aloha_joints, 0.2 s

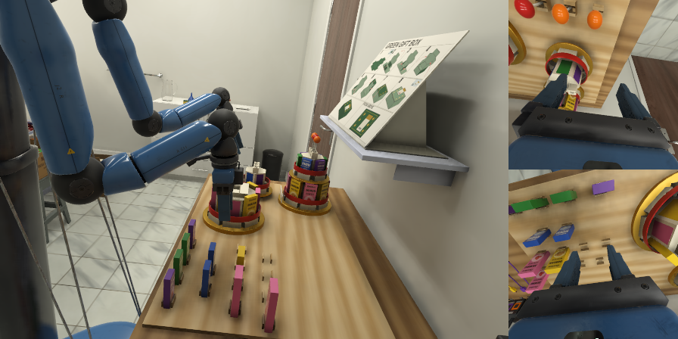R joints -20 2 115 -3 -111 30, 430 -98 150, 10 -1 -99, 20 98 1, 51. L joints 34 14 99 17 -96 -43, 526 434 166, 39 -9 -91, 24 97 0, 92. Torso joints 801. Base. Camera 339 -821 523, 20 92 -33, 98 -17 11
[0.590, 0.243, 1.724, 0.304, -1.671, -0.758, 0.98, -0.353, 0.029, 2.005, -0.053, -1.940, 0.531, 0.54, 0.801, 0.000, 0.000, 0.000]

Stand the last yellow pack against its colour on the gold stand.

[0.590, 0.243, 1.723, 0.303, -1.670, -0.758, 0.98, -0.209, -0.009, 2.027, -0.058, -1.897, 0.386, 0.54, 0.801, 0.000, 0.000, 0.000]
